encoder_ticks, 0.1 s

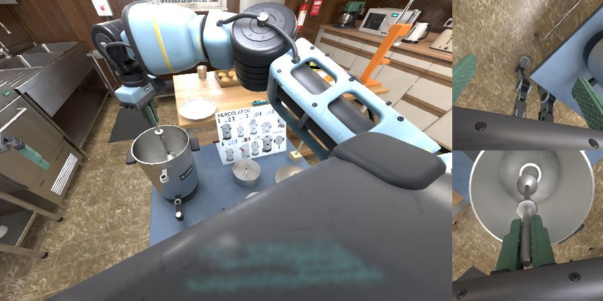R joints 119 -1 -111 53 -61 86 0, 546 -7 429, 1 0 -100, -75 66 -1, 9. L joints 118 51 -105 90 -77 91 -125, 485 331 412, -1 0 -100, 31 -95 0, 110. Torso joints 515. Base. Head -27 47. Camera 87 -36 719, 60 -30 -74, -45 -89 0
3399,2041,779,2655,1351,3025,2050,9,3394,2634,855,3074,1171,3089,625,110,515,0,0,2048,1743,2588

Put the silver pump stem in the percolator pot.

3347,2041,761,2675,1322,2968,2065,0,3393,2633,854,3073,1172,3088,625,110,514,0,0,2048,1743,2588
